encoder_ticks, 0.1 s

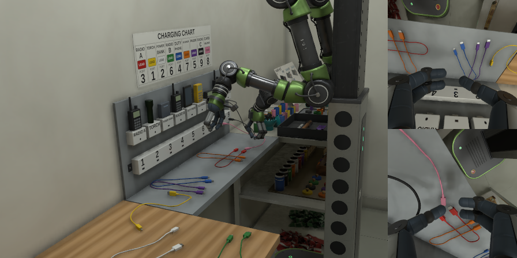R joints -43 -24 108 -38 -68 -93, 314 -75 55, 7 15 -99, -86 51 2, 21, tips 0 -20 129, 12 19 130, -12 19 130. L joints 7 -26 134 -38 -90 -98, 339 317 207, 23 0 -97, 0 100 0, 21, tips 0 20 130, 12 -18 131, -12 -19 130. Torso joints 816. Base. Camera -357 1669 646, 48 -83 -27, -87 -48 -6
1557,1773,3278,1618,1275,987,21,0,-20,129,12,19,130,-12,19,130,2129,1758,3570,1615,1027,928,21,0,20,130,12,-18,131,-12,-19,130,816,0,0,2048

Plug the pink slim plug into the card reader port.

1604,1812,3206,1619,1331,973,22,0,-20,130,12,19,130,-12,19,130,2129,1757,3570,1615,1027,928,21,0,20,129,12,-18,131,-12,-19,131,816,0,0,2048
